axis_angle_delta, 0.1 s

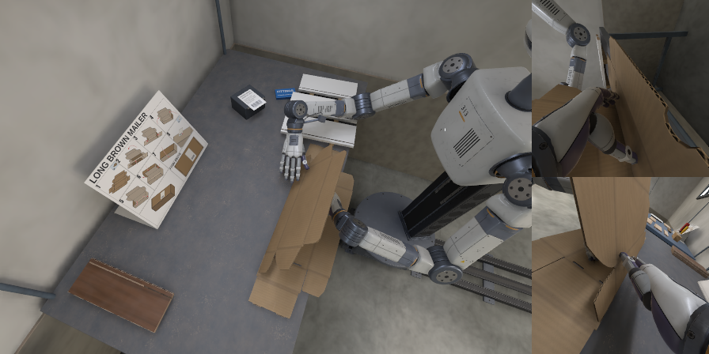R 597 -110 32, -12 18 -98, 29 95 14, 28, tips 58 104 72, 27 144 97, 5 151 105, -18 145 97, -40 123 85. L 555 54 12, 68 -42 -60, 48 87 -6, 96, tips 12 15 121, 22 -109 123, 4 -106 126, -13 -107 122, -28 -104 102. Base. Camera 779 490 982, -4 -50 -86, -100 9 0

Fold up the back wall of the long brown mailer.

right position: -2.3 0.3 0.4; rotation: -0.54 0.65 0.54 9.7; gripper: 3.1; thumb: 0.7 -0.3 0.0; index: 0.0 0.0 0.0; middle: 0.0 0.4 -0.5; ring: 0.0 -0.1 0.0; little: 0.0 0.0 0.0
left position: 0.0 0.0 -1.0; rotation: 0.94 0.28 -0.19 1.3; gripper: 9.2; thumb: 0.6 -0.3 0.1; index: 0.8 0.3 0.1; middle: 0.1 0.0 0.0
base: 0.0 0.0 0.0
